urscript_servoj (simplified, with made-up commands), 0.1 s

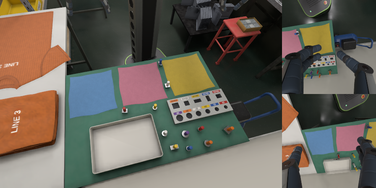R joints 46 -6 134 -36 -104 -133, 258 -493 367, 0 -1 -100, 34 94 0, 126, tips 0 -75 146, 12 74 147, -12 74 147. L joints -33 17 103 -45 -114 -108, 506 35 354, 0 0 -100, 50 87 0, 36, tips 0 27 145, 12 -26 147, -12 -26 147. Torso joints 845. Base. Camera 837 -590 707, -40 23 -89, 50 87 0
right: servoj([0.8105, -0.1131, 2.3358, -0.6324, -1.8092, -2.3137])
right: rq_move(0)
right: set_thumb([0.000, -0.075, 0.146])
right: set_index([0.012, 0.074, 0.147])
right: set_middle([-0.012, 0.074, 0.147])
left: servoj([-0.5755, 0.3017, 1.7892, -0.7818, -1.9911, -1.8872])
left: rq_move(182)
left: set_thumb([0.000, 0.027, 0.145])
left: set_index([0.012, -0.026, 0.147])
left: set_middle([-0.012, -0.026, 0.147])
set_torso([0.845])
set_base([0.000, 0.000, 0.0000])

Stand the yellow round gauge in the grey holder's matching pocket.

right: servoj([0.8200, -0.1043, 2.3207, -0.6253, -1.8034, -2.3170])
left: servoj([-0.5835, 0.3103, 1.7750, -0.7861, -1.9930, -1.8811])
left: rq_move(181)
set_base([0.006, -0.031, -0.0368])
